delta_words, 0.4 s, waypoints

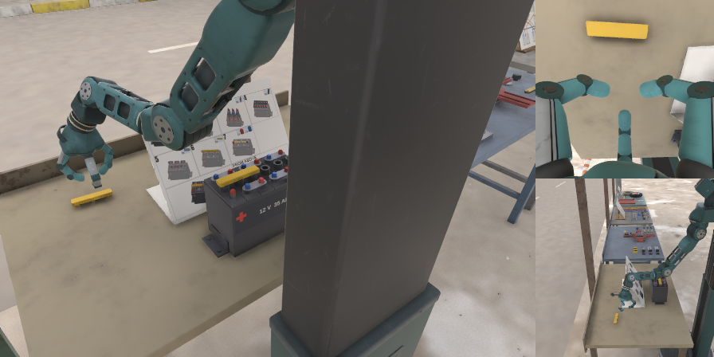R -437 553 779, 0 100 0, 100 0 6, 42, tips 0 -29 137, 25 15 136, -26 15 137. Base. Camera 664, 0 57 82, 100 -1 0

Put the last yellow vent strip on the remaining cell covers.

R near 1 open 1t500499500i500500500m501500500 B593501516
